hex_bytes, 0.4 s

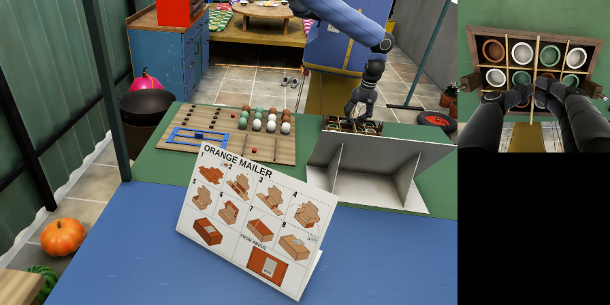R 611 707 1260, -3 100 6, -98 -4 18, 0, tips 0 -10 176, 15 11 177, -15 10 177. Base. Camera 1604, 2 59 81, 100 -3 0

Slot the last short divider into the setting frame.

80C819828800800800FFF800800800800800800800800800800800800
